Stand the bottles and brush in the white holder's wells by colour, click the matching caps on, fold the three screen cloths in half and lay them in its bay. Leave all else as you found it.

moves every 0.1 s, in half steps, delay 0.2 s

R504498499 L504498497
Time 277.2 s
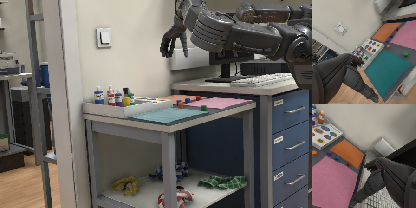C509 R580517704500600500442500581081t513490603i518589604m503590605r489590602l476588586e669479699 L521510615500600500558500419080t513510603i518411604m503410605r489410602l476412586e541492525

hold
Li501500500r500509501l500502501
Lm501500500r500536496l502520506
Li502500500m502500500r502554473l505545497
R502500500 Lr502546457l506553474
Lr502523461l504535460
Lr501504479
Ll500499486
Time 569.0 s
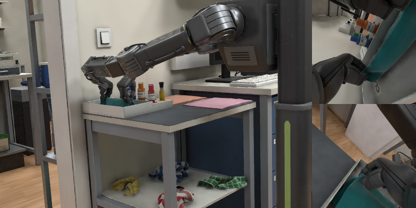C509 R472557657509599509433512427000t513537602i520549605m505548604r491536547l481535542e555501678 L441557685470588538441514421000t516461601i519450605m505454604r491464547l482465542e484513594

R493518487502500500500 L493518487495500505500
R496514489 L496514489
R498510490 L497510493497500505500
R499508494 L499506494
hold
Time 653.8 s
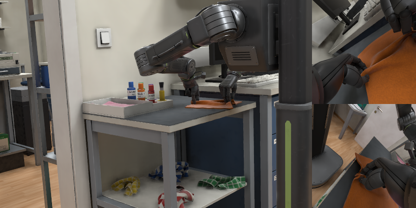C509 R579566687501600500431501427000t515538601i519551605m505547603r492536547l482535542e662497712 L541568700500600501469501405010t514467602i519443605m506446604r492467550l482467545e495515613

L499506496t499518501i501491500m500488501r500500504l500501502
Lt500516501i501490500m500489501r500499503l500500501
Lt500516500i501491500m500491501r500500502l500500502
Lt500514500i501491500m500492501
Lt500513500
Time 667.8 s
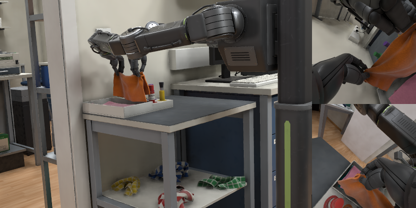C509 R483531672500600500432500427000t515538602i519551605m505547604r492536547l482535542e570495700 L457531699492594532440521423000t517462602i521448606m505455604r491464547l482465543e485498606

hold
hold
L504498497
hold
hold
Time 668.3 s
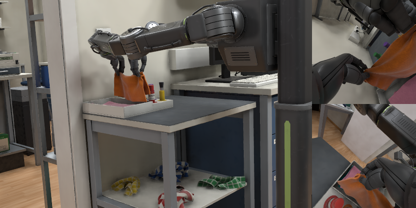C509 R483531672500600500432500427000t515538602i519551605m505547604r492536547l482535542e570495700 L457531699493595532440521423000t517462602i521448606m505455604r491464547l482465543e486498607

R502500500 L504498499502500502500
hold
R502502502 L502500502505498503500
R502502502500502500500 L503502504507498503500
R503504504 L503502506509496504500
R501506506 L501504508511496504500
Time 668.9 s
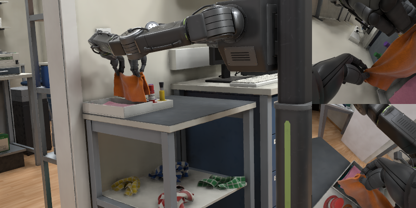C509 R483531672500600500432500427000t515538602i519551605m505547604r492536547l482535542e570495700 L457531699492594533440522423000t517462602i521448606m505455604r491464547l482465543e485499606

R501508506 L502504510511496506500
R501508506500502502500 L502504510513496504500
R501506506 L502502510513496506500
R501506506 L501504508513496504500
R503510504500502500500 L501508506511496504500
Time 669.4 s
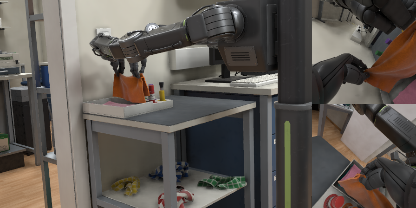C509 R482533673500600500431500427000t515538602i519551605m505547604r492536547l482535542e570496700 L456532701488591540442526423000t517462602i521448606m505455604r491464547l482465543e485502604

R502516502500504500500 L500510502511496504500
R500520498 L500516498511496504500
R499522496502504500500 L496516491511496504500
R494518491 L491514485509498502500
R492512487 L486510480
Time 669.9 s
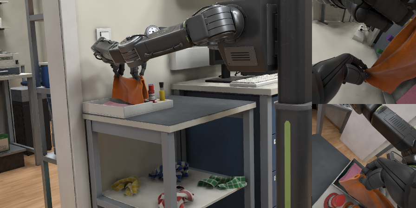C509 R482536674500600500430500429000t515538602i519551605m505547604r492536547l482535542e570498700 L456534703484587547443530424000t517462602i521448607m505455604r491464547l482465543e484506601

R489506484502500500500 L483506477504500501500
R488504482 L483504475
R486504482502502498500 L483504475
R486506480502502498500 L483504477500498502500
R486506480 L481506477499498504500
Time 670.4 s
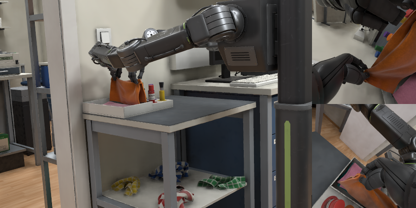C509 R480538671501600501430501429000t515538602i519551605m505547604r492536547l482535542e567498697 L452537699483585550443533425000t517461602i521448607m505455604r491464547l482465543e483508597

R486506480502502500500 L481506477
R486506480502502500500 L483508477
R484506481502502500500e481492475 L483508477498500502500
R484510481502502500500e477490474 L483510477499500504500
R484512481502502500500e479490473 L484512479
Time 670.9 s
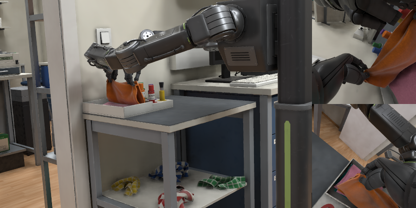C509 R476540667502600502429503430000t515538602i519551605m505547604r492536547l482535542e564498692 L448538694481585549443531424000t517461602i521448607m505455604r491464547l482465543e483509595

R486514480502502500500e479494473 L486514478497498505500
R486514480502502500500e478494471 L486514480
R486514482502504500500 L486516480494500503500
R486516482 L486516482494500503500
R488516482502502500500 L486518482495500505500
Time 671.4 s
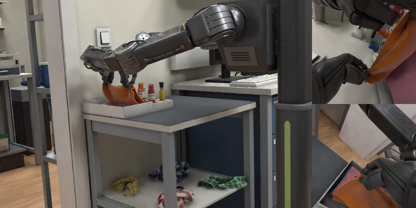C509 R472543663503600503428504431000t515538602i519551605m505547604r492536547l482535542e560496687 L444541690479585548443529423000t517462602i521448607m505455604r491464547l482465543e482510593

R489518484502502498500 L489518484495500505500
R489520484 L489520484495500505500
R491522483502502500500 L491522485493500505500
R491522485502502500500 L491522485493500505500
R491522485502502500500 L491524485493498505500
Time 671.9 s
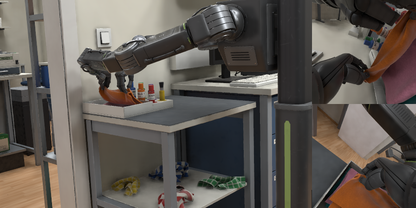C509 R469547660504600503427506432000t515538602i519551605m505547604r492536547l482535542e556498681 L440546686477586545442524423000t517462602i521448607m505455604r491464547l482465543e482510593

R492522487502502500500 L492524487495498505500
R493522487502504500500 L493524487495500505500
R494524489 L496524489493500505500
R496526491 L496526491493500505500
R499524492 L499524494493500505500
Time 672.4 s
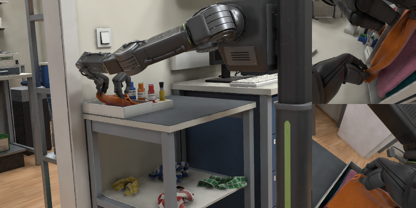C509 R466552657505600504426507433000t514537602i519551605m505547604r492536547l482535542e554500675 L438551683474587541441519422000t517462602i521448607m505455604r491464547l482465543e483511594

R499522494 L499522494493500505500
R501518494500502500500 L499518494
R501514496 L501514496496500503500
R501510496 L501510496496500503500
R504506497 L504506497
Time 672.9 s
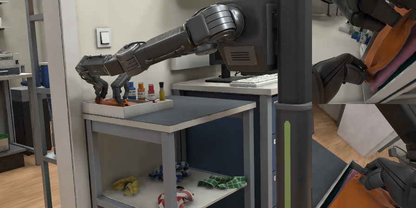C509 R465557656505600504425507434000t514537602i519551605m505547604r492536547l482535542e552502670 L436556682471588537440514421000t517462602i521448606m505455604r491464547l482465543e484511595

hold
R506500499
hold
hold
hold
hold
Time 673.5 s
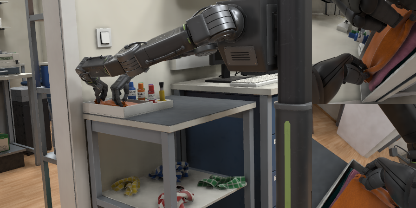C509 R465559655505600504425507434000t514537602i519551605m505547604r492536547l482535542e552502668 L436558682470588536440512421000t517462602i521448606m505455604r491464547l482465543e484511596

Rt505533477 Lt503465475
R506496499500500502500t503525485i497483493m499487493r500499501l500500501 L504496499498500502500t501473483i496522490m499513492r500501501l500501501
R508496499t500506498i499493498m500497499r500498503l500499503 Lt498493496i498510496m500502498r500501503l501502504
Rt498492502i500499500m500504501r500498507l501498506 L504496499496498503500t496507501i500504498m500496501r500501504l501502506
R508496500498500502500t496487502i501503499m498508501r500499504l500499504 L504496499t496515502i502499499m500490501r500502507
R508494500t495489502i501499499m499505501r500500503 L504496499496500503500t494511502i501503499m500493502
R508494499t496486501i501506500m499508501r500500502l500500501 L504496499t495514501i500496499m500490501r500501503
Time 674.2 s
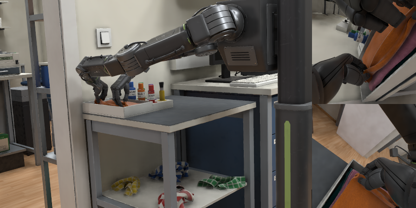C509 R465558655504600504425506434007t515531603i520552605m506550605r492534552l482533547e552502670 L436557682469589535440510420005t515468603i520448605m505452604r491465552l482467548e484511595

R508494499498500502500t499495500i500502500m500503500l500500501 L506496501498500502500t498504500i500498500m500497500r500500501l500500501
R508496499t501494500i500507500m500506500 L506496501498500502500t500506500i500492500m500494500e498490502
R508496500t501498500r500500502l500500501 L506496499496498503500t501503500e496490503
R508496499498498502500
Rt500499500 L504494499496500503500t501501500
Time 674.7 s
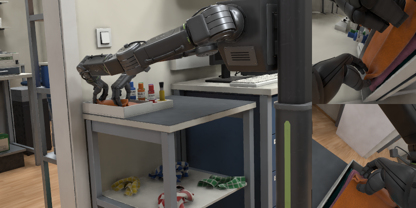C509 R465558655503600504425505434026t512520604i520558605m505559605r492534554l482533548e554503673 L436557682468589533440508420025t512480604i520442605m505442605r491466555l482467550e483510595

R506494499m500501500l501499501 L504492499t501501500i500499500m500499500
R506488499t500498500i500502500m500502500 L506486499496500503500t501502500i500498500m500498500
R508476499498498502500 L507476497496500503500t500502500
R510464498498496502500t500497500i500503500m500503500 L509466496494500503500t500502500i500498500m500498500
R514454497 L513456495492500501500t500503500i500497500m500497500
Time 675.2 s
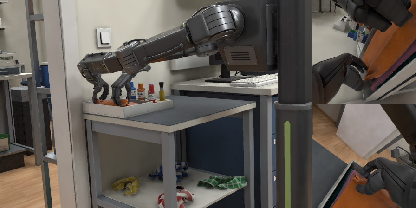C509 R466556655502600503426504433031t512518604i520561605m505561605r492534556l482532550e554502675 L436556682466589531440505420030t513482604i520439605m505439606r491466555l482467550e483509595

R518446499498494502500t500497500i500502500m500502500 L518448497490500500500
R524444498498494502500t500497500i500502500m500502500e511474537 L521444494489500498500t500503500i500497500m500497500
R526442499498494502500i500502500m500502500 L523442494491500496500
R530444498498494500500t500497500i500503500m500503500 L528444495493500495500t500503500i500497500m500497500
R530448498498494500500 L528448495493500493500
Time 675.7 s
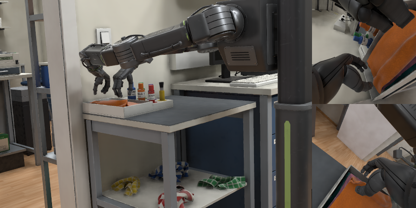C509 R468546655500600502428502430038t512514604i520564605m505564606r492534556l482532550e557498682 L439546681467591525440501420037t513486604i520436605m505436606r491466555l482467550e480504592

R530454498t500498500 L528454495493500493500t500503500i500498500m500498500
R528460499498496500500t501498500i499502500m500502499 L526460495i500498500m500498500
R524466500498496500500 L522466496497500494500
R520472500m500501500 L519474494497500494500t500501500
R516480499t500499500 L516480497
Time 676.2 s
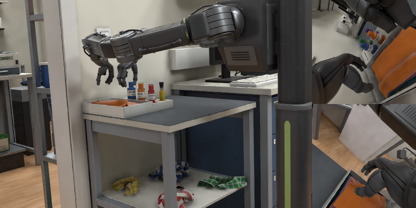C509 R474537654500600501431501428043t513511604i520567605m505567605r492534556l482532550e561494689 L444537680470593521441499420044t512489604i520433605m505432606r491466555l482467550e479500590

R512486500 L512486498
R508490500 L508490499
hold
hold
R504498499
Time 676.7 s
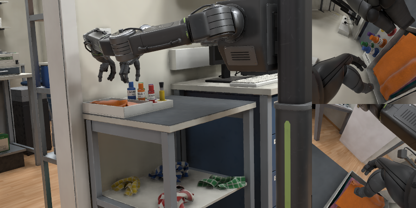C509 R475534654500600501431501427045t513511604i519568605m505568605r492534556l482532550e562493691 L446534679472594521441500420044t512489604i520432605m505432606r491466555l482467550e478499589

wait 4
R506498501 L502498502
R507498503
hold
hold
L504498499
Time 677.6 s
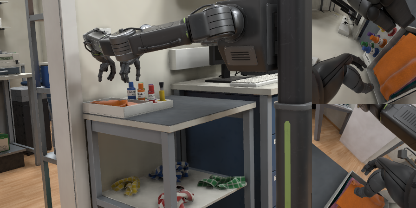C509 R476534655500600501431501427045t513511604i519568605m505568605r492534556l482532550e562493691 L446534680472594521440500420044t512489604i520432605m505432606r491466555l482467550e478499589

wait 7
R502504502498500502500t500505500i500495500m500495500
R503510506496500503500t500511500i500489500m500489500
R500520512493500505500t500512500i500488500m500488500
R499528518491500508500t500511500i500489500m500488500
R498538523490502510500t500508500i500496500m500494500
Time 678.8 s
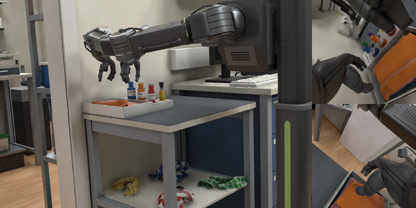C509 R476535655499600499431498428028t513519604i520559605m505559605r492534556l482532550e563495692 L446534680472594521440500420044t512489604i520432605m505432606r491466555l482467550e478499589

R497544527488502512500t500503500i500496500m500496500
R497550527488502512500t500503500
R497552525488502512500t501508497i500495499m500494498r500500499
R498554521490502510500t500501500i500499500m500499500e509540496
R499554514493502507500t500509497i500496499m500495498e505534493
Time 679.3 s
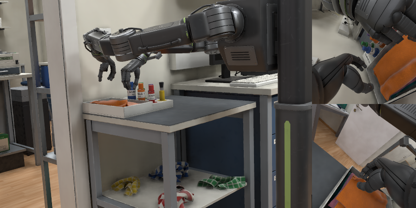C509 R474545660491599491431487429012t513527604i520552605m505551605r492534556l482532550e566504693 L446534680472594521440500420044t512489604i520432605m505432606r491466555l482467550e478499589

R500552508t501517493i499492497m500493496r500500497l500500498
R503548504498500502500t499498501i500501501m500502501r500500501l500501500
R502540502m500505502r500500501l500500501
R504532499t499489504i501505502l500500501
R504522499
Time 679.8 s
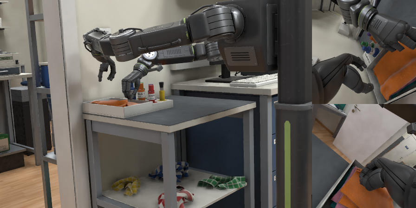C509 R473555662488598488431483430004t513533603i519550605m505549605r492534555l482533549e567510692 L446534680472594521440500420044t512489604i520432605m505432606r491466555l482467550e478499589

R504516499
hold
hold
hold
hold
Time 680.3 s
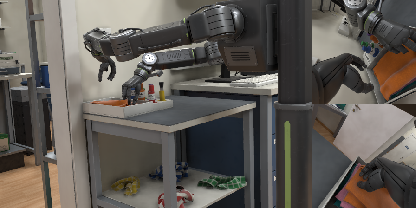C509 R473559662488598488431483430012t512527604i520552606m505552605r492534556l482533550e567512691 L446534680472594521440500420044t512489604i520432605m505432606r491466555l482467550e478499589

Rt500497500i500502500m500502500
R502496498500502500500
R499496496t500495500i500504500m500504500
R499496494502502500500
R499498494t500495500i500504500m500505500
R499498494i500504500
R499498494502500498500t500496500i500504500m500504500
R497496494t500496500i500504500m500504500
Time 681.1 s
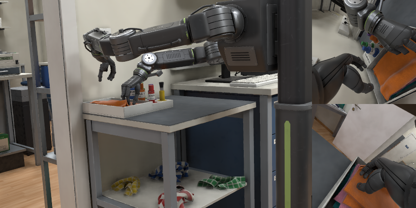C509 R472559661488599489430483430022t512522604i520557606m505557605r492534556l482533550e566511690 L446534680472594521440500420044t512489604i520432605m505432606r491466555l482467550e478499589

R497496494t500496500i500504500m500504500
R499496494t500495500i500504500m500504500e490490492
R499498494502500500500t500496500i500504500m500504500e490490492
R499498494t500495500i500504500m500504500e490490492
R499496494i500504500m500504500
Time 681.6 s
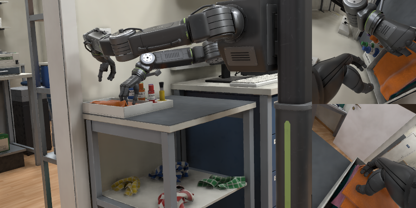C509 R471559660489599489430485430033t512517604i520562606m505563605r492534556l482533550e564510689 L446534680472594521440500420044t512489604i520432605m505432606r491466555l482467550e478499589

R499496494502500500500t500495500i500504500m500504500
R499498494i500504500m500504500
R499498494502500498500t501495500i500505500m500504500
R497498496t501496500m500503500
R497498496t501495500i500504500m500504500
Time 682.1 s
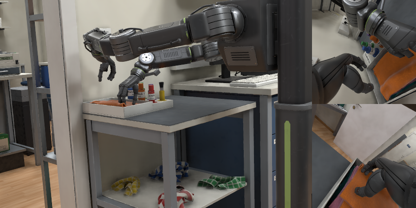C509 R470558659490599490430486430045t512511604i520568606m505569605r492534556l482533550e563509687 L446534680472594521440500420044t512489604i520432605m505432606r491466555l482467550e478499589

R497498494t500496500i500504500m500504500
R499498494502500500500t500495500i500505500m500505500
R499498494504500497500
R501502496507500493500
R501504496510500490500
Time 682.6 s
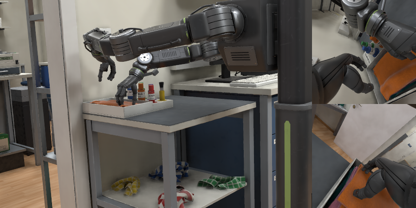C509 R469558658491599491430487430057t513505604i520574606m505574605r492534556l482533550e561508685 L446534680472594521440500420044t512489604i520432605m505432606r491466555l482467550e478499589

R501506496512500488500
R502506498514500487500
R502506498514500487500
R502504498512500490500
hold
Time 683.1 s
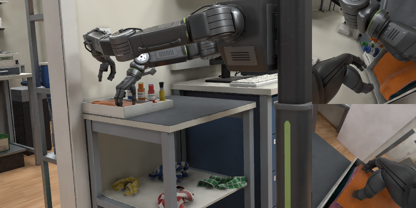C509 R469560658499600498429498429059t513504604i520576606m505576605r492534556l482533550e557505680 L446534680472594521440500420044t512489604i520432605m505432606r491466555l482467550e478499589

hold
hold
hold
hold
Rt499499501
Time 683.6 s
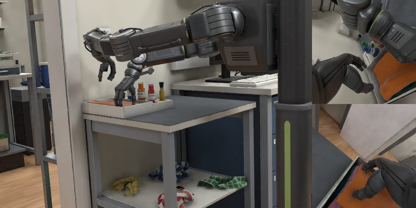C509 R469560658502600503429504429060t513503604i520576606m505576605r492534556l482533550e556504677 L446534680472594521440500420044t512489604i520432605m505432606r491466555l482467550e478499589

hold
Rt499499500i499500499
Ri499500500m500499500
Rt501513499i499494500m500493499r500500498l500500499
Rt502527497i499486500m500486498l500500498
Rt502527497i500486500m500486498r500500497l501500498
Rt501521495i500486498m500486498l501501498
Rt501514496i500487498m500487498r500500498l501501498
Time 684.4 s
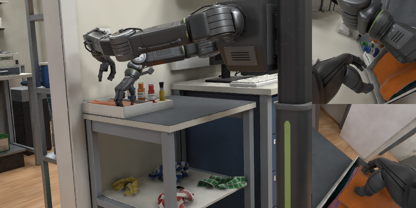C509 R469560658502600503429504429029t514523603i519565605m505565604r492534554l482533548e556504677 L446534680472594521440500420044t512489604i520432605m505432606r491466555l482467550e478499589

R506496499t500505499i500491499m500491500r500500498
R506492501t500499501i500495500m500496501r500500498l500500498
R506482501t500497502r500500498l500500498
R506472501t500497501r500500498
R510460500t500497501i500499500m500500501
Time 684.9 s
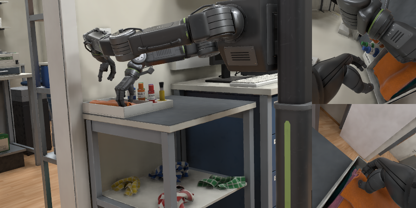C509 R469560658502600503429504429014t513529603i519556605m506554604r492534551l482533545e556504678 L446534680472594521440500420044t512489604i520432605m505432606r491466555l482467550e478499589

R514450497t500490501i501507501m500508501r500500501l500500501
R519442494498502502500t500493501i501505501m500506501r500500504l500500503
R529440491t500487501i500510500m500511500r500500503l500499503
R536442487498504502500t500496500i500502500m500503500e524472550
R542446484498504500500t500492500i500507500m500507500r500500502l500500501e530468549
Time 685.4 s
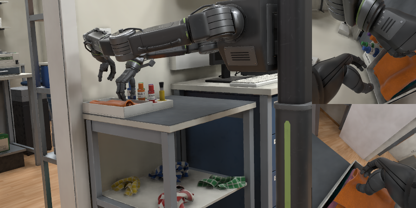C509 R471550657502600502429503430030t513519604i520561606m506561605r492534553l482533547e559500685 L446534680472594521440500420044t512489604i520432605m505432606r491466555l482467550e478499589

R545450481498504500500t500498500i500502500m500502500l500500501
R545456481496504501500t500492500i500507500m500507500l500500502
R541458482t500497500i500503500m500502500r499500502
R538464485498504500500t500492500i500507500m500507500
R532468488498502500500t500497500i500503500m500503500
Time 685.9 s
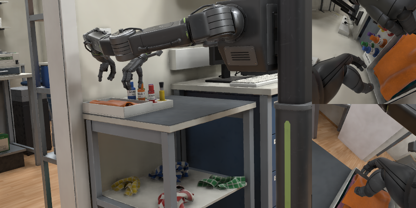C509 R479540654500600501427501432046t513510604i520569605m506569605r492534555l482533549e565494695 L446534680472594521440500420044t512489604i520432605m505432606r491466555l482467550e478499589

R526474489498502500500t500492500i500507500m500508500
R523478492t500491500i500509500m500509500
R517484493t500492500i500508500
R511490496
R508494499
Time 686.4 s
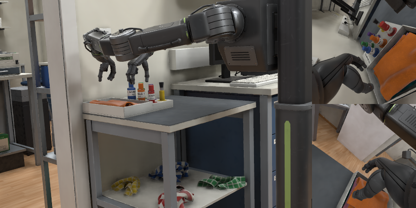C509 R484535652500600500426500433067t513499605i520579606m506579605r491534556l482533550e568491699 L446534680472594521440500420044t512489604i520432605m505432606r491466555l482467550e478499589

hold
hold
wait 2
R508498500 L505496495t500502500i500498500m500499500
R514496501500502502500t500498500i500502500m500502500 L508494488498500498500m500498500
R527494505 L514490479497498496500t500504500i500496500m500495500
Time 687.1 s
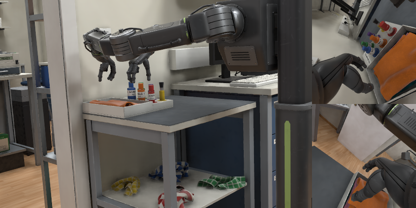C509 R485534652500600500426500433070t513498604i520581606m506581605r491534556l482533550e568491699 L446534680472594521440500420045t512489604i520432605m505432606r491466555l482467550e478499589

R540490507t500497500i500503500m500503500 L518486468495496495500t500502500i500498500m500498500
R555488510500504500500i500502500m500503500e537486534 L524482455495494493500t500507500i500493500m500493500e489492453
R565486512t500498500i500502500 L528478444494492491500t500502500i500498500m500498500e487490443
R576484514500506498500t500497500i500503500m500504500 L531476435494492489500t500507500i500493500m500493500e488486435
R585484517 L534474431494490489500t500502500i499498500m500498500e491490430
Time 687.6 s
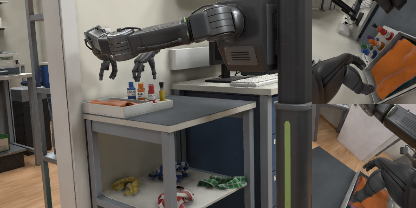C509 R492533653499600500424500435077t513494604i520584606m506584605r491534556l482533550e575489705 L449532673475595517443500418057t512495605i520426605m505426606r491466555l482467550e476498581

R587484518500504498500t500496499i500503499m500504500 L537476428492492487500t500508500i499493500m500493500
R590484522500504500500t500498499 L539478426492492487500t500503500i500498500m500498500
R588488524t500498499i500503499 L542482429492492487500t500508500i500493500m500493500
R587492528i500503499 L544488431494492489500t500509499i500493500m500490500
R586496533500502498500t500499500 L547492434494492489500i500493499
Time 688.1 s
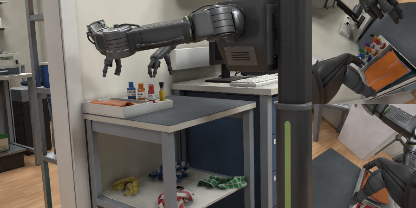C509 R509530657499600501422499437081t513491603i520586605m506589605r491534556l482533550e589486714 L456527658481598511448500414070t512502605i520419605m505420606r491466555l482467550e475496566

R584498537e583500531 L549496434494494491500i500495499m500494499
R584500537500502498500e586498527 L551498435494494491500
R584500537e586500523 L551498435494494491500
R584500537500502498500e591502520 L551498435494494491500
R584500537e592502515 L549498436494494491500
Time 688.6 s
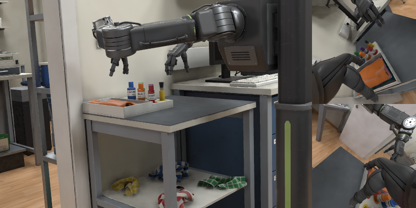C509 R526529664499600500421499438081t513489603i520589604m506589605r491534556l482533550e606486721 L466526644487599507453500412080t512510603i520411604m505410605r491466555l482467550e477495552

R584500537e593502509 L549500436496494491500
R584500537e596502504 L549498436496494489500
R582500535500502498500e593502499 L549498438496494489500
R580500534e595502494 L546498441494494491500
R573500531e586504490 L543500445494496491500
